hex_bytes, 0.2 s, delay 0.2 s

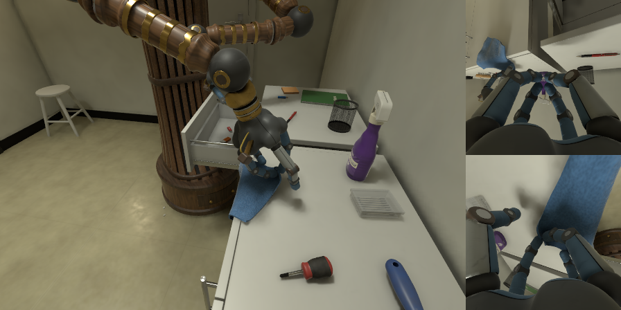R 112 382 453, 42 91 -1, -42 20 89, 125, tips 0 -72 179, 8 3 174, 0 72 179, -12 -3 176. L 37 310 742, 59 64 -49, 10 54 83, 13, tips 0 17 179, 17 0 179, 0 -16 179, -16 0 179. Camera 1223, 0 59 81, 100 1 0

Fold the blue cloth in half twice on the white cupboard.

6E48448678008047E85C5800800800800800800800800800800800800800800800800800800EE0800800800800800800800800800800800800
